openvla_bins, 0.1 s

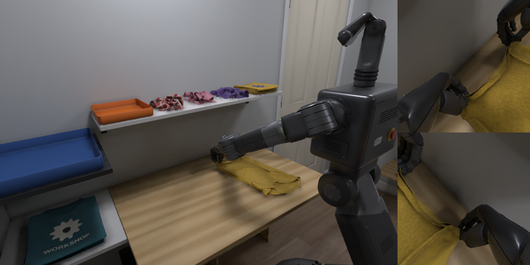R 298 132 1534, -16 86 49, -77 -42 49, 0, tips 15 42 122, 22 55 125, 4 53 124, -12 51 121, -28 53 110. L 130 179 1392, 0 90 44, 34 41 -84, 0, tips 16 -43 122, 21 -56 125, 4 -55 124, -13 -52 122, -27 -55 109. Base. Camera 1493, -5 -94 -35

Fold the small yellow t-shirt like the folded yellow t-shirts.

128 128 128 128 128 128 0 128 128 128 128 128 128 128 128 128 128 128 128 128 128 128 128 128 128 128 128 128 1 128 128 128 128 128 128 128 128 128 128 128 128 128 128 128 128 128 128
